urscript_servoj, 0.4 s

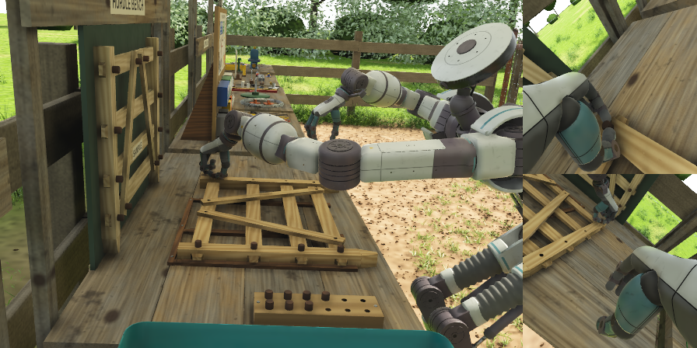R joints 144 100 -90 135 84 -72 27, 528 -424 159, -1 0 -100, 98 17 -1, 52, tips 21 22 153, 30 94 155, 5 94 155. L joints 119 4 -79 61 63 -60 26, 946 -215 37, 2 -1 -100, -83 55 -3, 4, tips 24 -40 133, 27 -72 135, 9 -55 81. Torso joints 274. Base. Camera 834 1540 588, -3 -96 -29, -100 2 5
servoj([2.5097, 1.7429, -1.5665, 2.3567, 1.4665, -1.2493, 0.4723]) # right
rq_move(144) # right
set_thumb([0.021, 0.022, 0.153]) # right
set_index([0.030, 0.094, 0.155]) # right
set_middle([0.005, 0.094, 0.155]) # right
servoj([2.0756, 0.0739, -1.3862, 1.0620, 1.0930, -1.0390, 0.4477]) # left
rq_move(247) # left
set_thumb([0.024, -0.040, 0.133]) # left
set_index([0.027, -0.072, 0.135]) # left
set_middle([0.009, -0.055, 0.081]) # left
set_torso([0.274])
set_base([0.000, 0.000, 0.0000])

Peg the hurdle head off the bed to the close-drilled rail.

set_middle([0.005, 0.094, 0.154]) # right
rq_move(244) # left
set_thumb([0.024, -0.038, 0.133]) # left
set_index([0.027, -0.073, 0.135]) # left
set_base([0.000, 0.000, 0.0001])
